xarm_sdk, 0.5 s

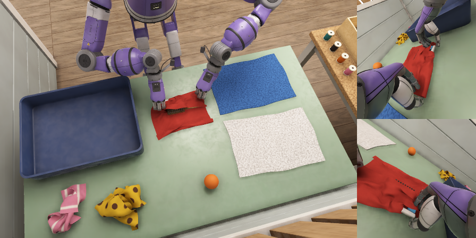R 463 -83 27, 0 0 -100, 99 -15 0, 33, tips 15 23 124, 21 71 125, 4 71 125, -13 71 122. L 455 116 25, 0 0 -100, -70 71 0, 21, tips 15 -29 125, 21 -65 126, 4 -65 126, -13 -65 122. Base. Camera 955 -135 1040, -36 10 -93, 25 97 1
right.set_servo_cartesian([462.6, -82.6, 26.6, 180.0, -0.2, 81.6])
right.set_gripper_position(293)
right.move_thumb(14.8, 22.7, 124.3)
right.move_index(21.1, 70.8, 125.0)
right.move_middle(3.7, 70.7, 125.4)
right.move_ring(-12.6, 71.2, 121.7)
left.set_servo_cartesian([455.0, 116.4, 24.5, 179.8, 0.1, -135.4])
left.set_gripper_position(186)
left.move_thumb(15.2, -28.8, 124.6)
left.move_index(20.8, -64.8, 125.7)
left.move_middle(4.5, -64.7, 125.6)
left.move_ring(-12.5, -64.8, 121.6)
base.move(0.0, 0.0, 0.0)

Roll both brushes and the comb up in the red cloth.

right.set_servo_cartesian([462.6, -82.6, 18.6, 179.9, -0.2, 81.7])
right.set_gripper_position(295)
right.move_thumb(14.9, 22.5, 124.3)
right.move_index(21.1, 70.9, 125.0)
right.move_middle(3.7, 70.8, 125.3)
right.move_ring(-12.6, 71.2, 121.6)
left.set_servo_cartesian([455.1, 116.4, 13.6, 179.9, 0.1, -135.4])
left.move_thumb(15.1, -28.3, 124.5)
left.move_index(20.8, -65.1, 125.7)
left.move_middle(3.5, -65.3, 125.3)
base.move(0.2, 0.0, 0.0)
